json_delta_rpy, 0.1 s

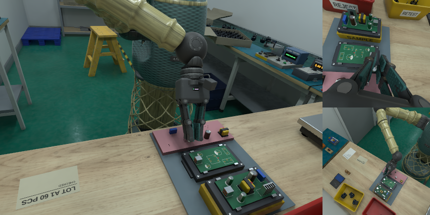R 761 -68 97, 59 2 -81, 4 -100 0, 11. Camera 1141 -246 441, -81 17 -56, 14 98 11

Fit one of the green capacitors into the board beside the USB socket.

{"arm": {"position": {"x": 4.8, "y": 5.7, "z": 0.7}, "rotation": {"roll": -0.2, "pitch": 0.2, "yaw": -7.6}, "grip": 0.00}}
